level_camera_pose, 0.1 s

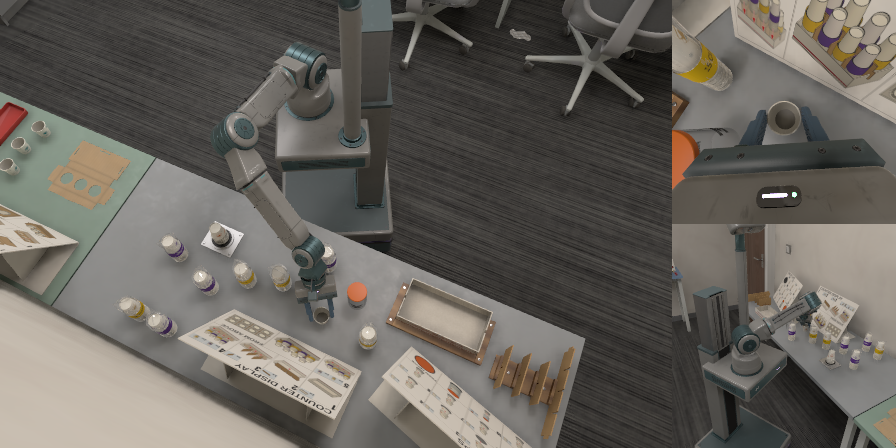R -100 1395 336, 10 83 -54, -99 1 -17, 50. Base. Camera 1443, -4 91 41, 100 4 0
R475849334510583446401501483050 B500500500

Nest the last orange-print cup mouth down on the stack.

R475850334510583446401501483039
